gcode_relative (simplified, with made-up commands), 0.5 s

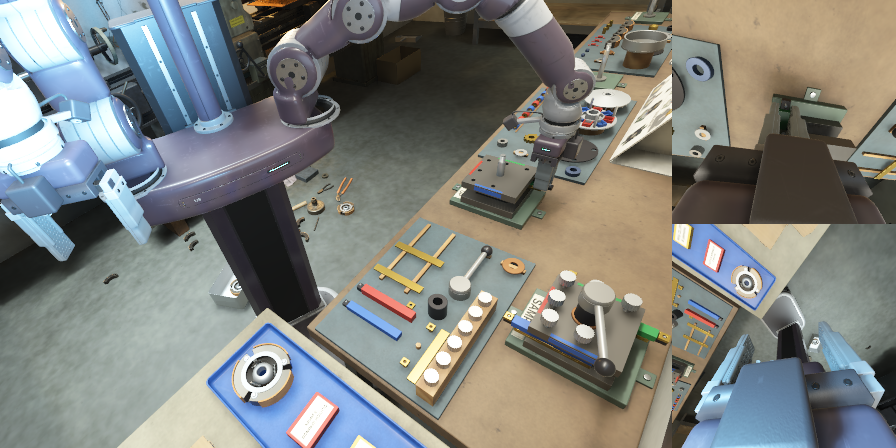R 330 -207 330, 0 0 -100, -34 -94 0, 94. L 358 583 57, -1 -1 -100, 37 -93 0, 16. Base. Camera 790 -48 613, -71 23 -67, 45 88 -16

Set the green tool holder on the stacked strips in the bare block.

T2 G91 G1 X0.2 Y-0.7 Z-0.5 A0.0 B0.0 C0.0 S25.6
